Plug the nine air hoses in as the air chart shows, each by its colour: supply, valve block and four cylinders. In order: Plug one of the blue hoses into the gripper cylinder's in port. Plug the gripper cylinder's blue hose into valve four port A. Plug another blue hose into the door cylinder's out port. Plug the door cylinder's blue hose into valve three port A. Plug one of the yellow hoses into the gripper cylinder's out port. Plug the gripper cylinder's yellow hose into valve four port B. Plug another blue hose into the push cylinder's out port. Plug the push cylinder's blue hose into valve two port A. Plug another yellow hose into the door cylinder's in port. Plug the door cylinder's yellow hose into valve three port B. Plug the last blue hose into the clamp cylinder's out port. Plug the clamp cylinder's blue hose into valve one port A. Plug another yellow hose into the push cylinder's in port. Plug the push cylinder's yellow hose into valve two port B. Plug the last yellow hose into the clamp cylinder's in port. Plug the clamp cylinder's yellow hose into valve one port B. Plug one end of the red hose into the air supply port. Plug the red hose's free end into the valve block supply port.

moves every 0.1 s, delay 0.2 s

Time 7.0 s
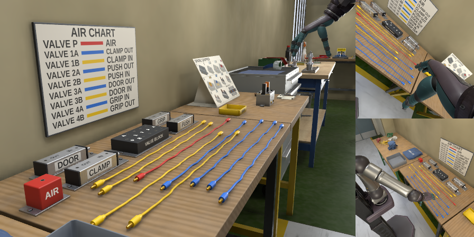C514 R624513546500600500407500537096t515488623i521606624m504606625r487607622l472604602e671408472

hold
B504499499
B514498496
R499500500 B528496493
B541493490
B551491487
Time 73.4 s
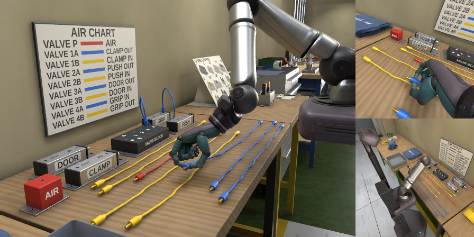C514 R504580440480591463407493535001t517535606i519558608m507544564r491541557l479540552e554470509

R457486503520490504500r500502499l500501500
R458487503520490504500
R458487503520490504500
R458487503520490504500
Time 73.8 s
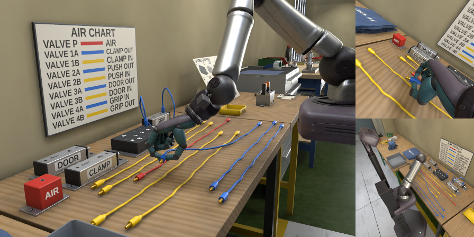C514 R489575442480597483403484520002t517535606i519558608m507545563r490542556l478541551e555464499

R458487503520490504500e493507480
R458488504520490504500e491510482
R458488504520490504500e490512483
R458488504521490504500
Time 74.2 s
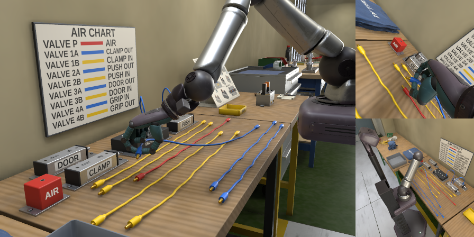C514 R473571443477597504403477503002t517535606i519558608m507545563r490543556l478542551e554464490

R458489503521490504500
R458489503520490504500
R459489503520490504500
R459488504520489505500
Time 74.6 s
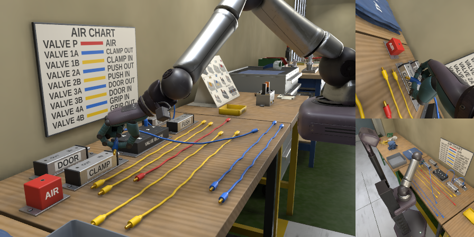C514 R458567445471592525405474485002t517535606i519558608m507545563r490543556l478542551e551469484

R459488504520489505500
R458489504520490504500
R458489504520490504500
R459491505520490504500
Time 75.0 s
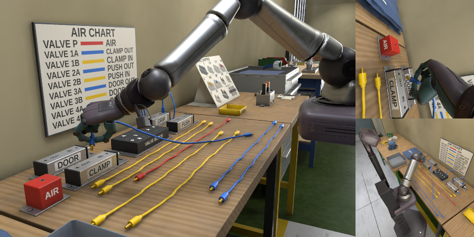C514 R442563447463583542409476467002t517535606i519558608m507545563r490543556l478542551e547475479

R459495507520489505500
R460500509520489504500
R461508512520490504500
R464514514520490504500
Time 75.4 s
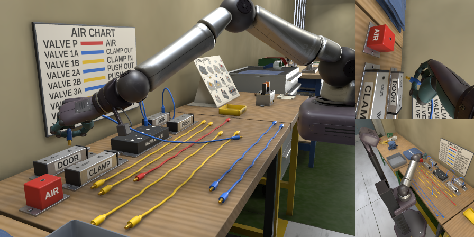C514 R426560450454569556415483451002t518535606i519558608m507545563r490543556l478542551e542484474

R469519515518490504500
R475520514516491504500
R482517512513493503500
R489512509509495502500
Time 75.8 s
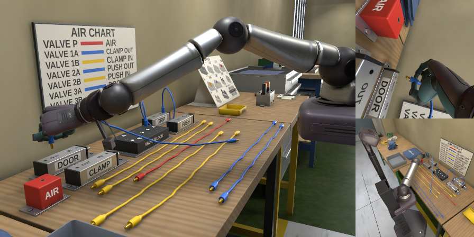C514 R412564454444552564422493438002t518535606i519558608m507545563r490543556l478542551e537499471

R494506505505497502500
hold
R501500501
hold
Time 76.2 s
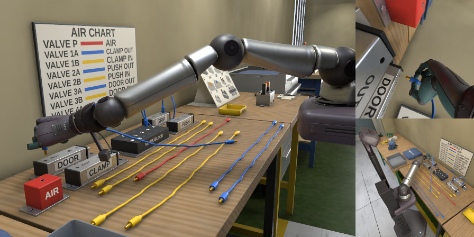C514 R407568458438542566426499432002t518535606i519558608m507545563r490543556l478542551e535508470

hold
hold
hold
R503498501
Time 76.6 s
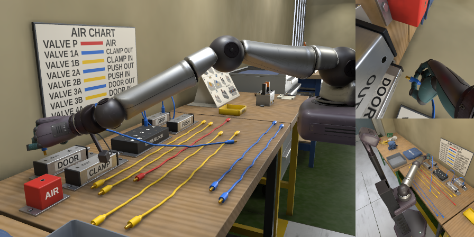C514 R406569458438542566427499432002t518535606i519558608m507545563r490543556l478542551e535509470

hold
hold
hold
hold
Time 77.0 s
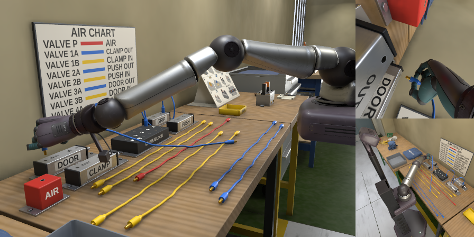C514 R406569458438542566427499432002t518535606i519558608m507545563r490543556l478542551e535509470

hold
hold
hold
hold
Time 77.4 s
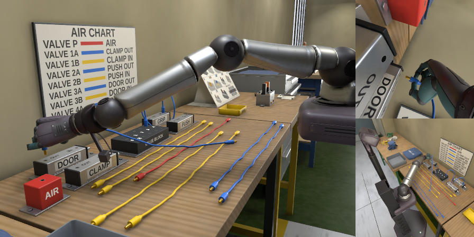C514 R406569458438542566427499432002t518535606i519558608m507545563r490543556l478542551e535509470

hold
hold
hold
hold
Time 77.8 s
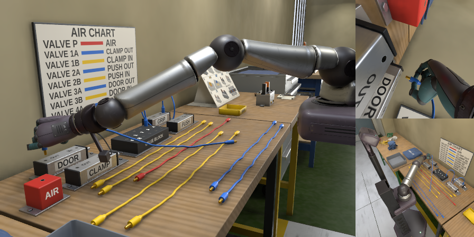C514 R406569458438542566427499432002t518535606i519558608m507545563r490543556l478542551e535509470

hold
hold
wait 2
R502500501501500500500
R501502501503500500500
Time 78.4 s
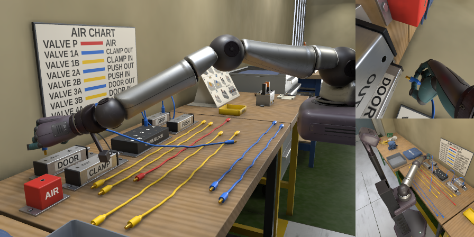C514 R406569458438542566427499432002t518535606i519558608m507545563r490543556l478542551e535509470

R501505500505500500500
R501506500505500500500
R501506500505500500500
R501506500505500500500
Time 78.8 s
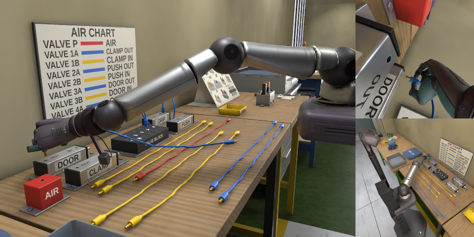C514 R406570458438539568427502432002t518535606i519558608m507545563r490543556l478542551e535511469

R501504500
R502504500
hold
R502502501
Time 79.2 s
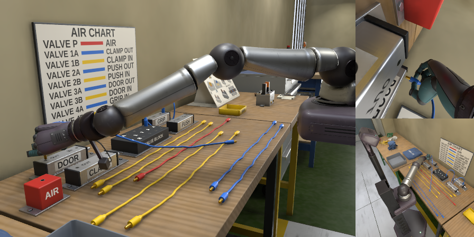C514 R406572458438536570427505432002t518535606i519558608m507545563r490543556l478542551e535514468

R502501500
R502502500
R502502500
R502503501
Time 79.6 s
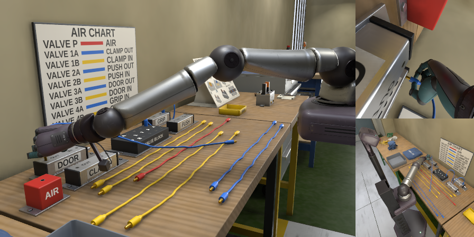C514 R406573458438536570427505432002t518535606i519558608m507545563r490543556l478542551e535515467

R502504501
R502505501
R503506501
R502498501
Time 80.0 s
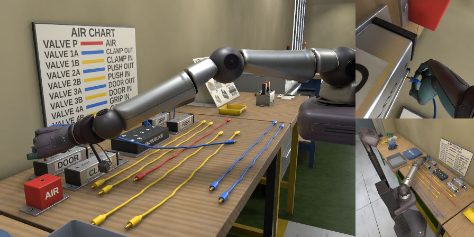C514 R406574458438536570427505432002t517535606i519558609m507545563r490543556l478542551e535516467

hold
R502497501
hold
hold
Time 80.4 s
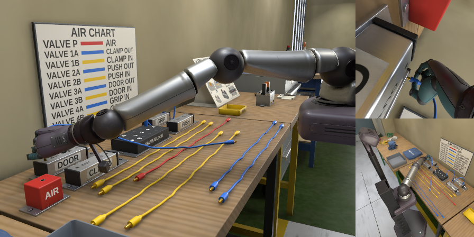C514 R406574458438536570427505432002t517535606i519558609m507545563r490543556l478542551e535517467

hold
hold
R504502501t502519488i503480486
R505506502499500501500t503525483i505475481
R506509503t503525482i505475480
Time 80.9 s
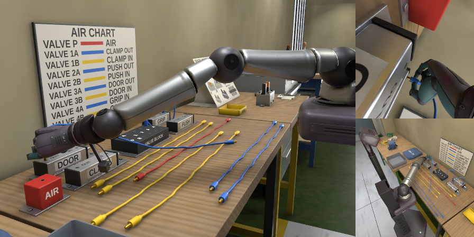C514 R406574458438536570427505432002t517535606i519558609m507545563r490543556l478542551e535516467

R506512503t504526482i506474479
R505513503
R505514503
R505516503
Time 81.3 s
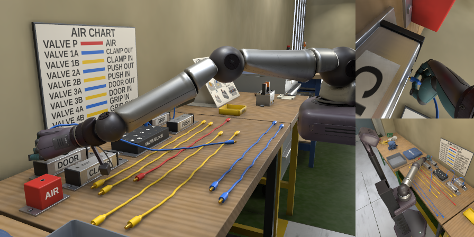C514 R406575458437535569427503432001t517536606i518559609m507545563r490543556l478542551e535516467

R505517503
R505518503
hold
R503509502
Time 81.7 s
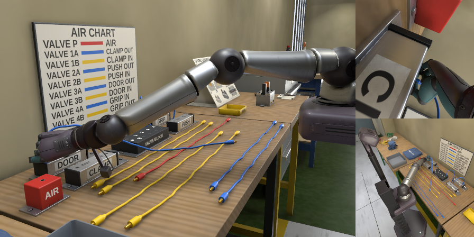C514 R407577458437535569426503432000t515537605i518560609m507545563r490543556l478542551e535518467

R502505500
R501502500
R501499500
R501499500
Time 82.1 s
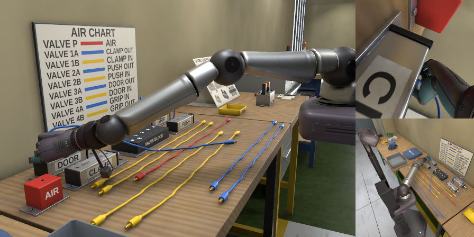C514 R407577458438536570426503432000t515537605i518560609m507545563r490543556l478542551e535518467

hold
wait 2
R501497501
R501495501
hold
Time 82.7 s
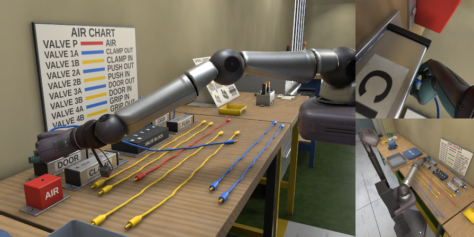C514 R406577458438536570427504432000t516537606i518559609m507545563r490543556l478542551e535518467

R502495500
R502495500
hold
hold
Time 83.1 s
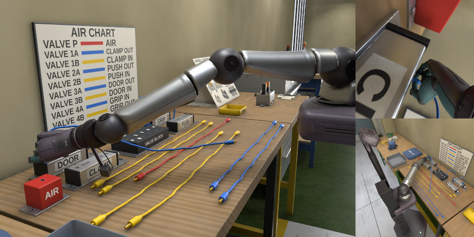C514 R406577458438536570427504432000t517537606i518559609m507545563r490543556l478542551e535517467

R502495500
R502494500500500500500
hold
hold
hold
